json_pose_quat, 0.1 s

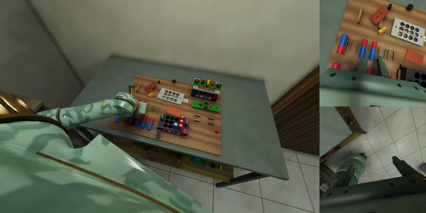R 355 -434 145, 0 0 -100, 0 -100 0, 110. L 395 328 53, 54 17 -83, 30 -95 0, 25. Base. Head 32 55. Camera 118 39 608, 49 31 -82, 54 -84 0
{"right": {"position": [0.355, -0.434, 0.145], "rotation": [0.000, -1.000, 0.000, 0.001], "gripper": 0.110}, "left": {"position": [0.395, 0.328, 0.053], "rotation": [0.045, -0.944, -0.147, -0.291], "gripper": 0.025}, "base": [0.000, 0.000, 0.000], "head": [0.566, 0.957]}

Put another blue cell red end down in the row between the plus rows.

{"right": {"position": [0.356, -0.434, 0.145]}, "left": {"position": [0.396, 0.328, 0.049]}}
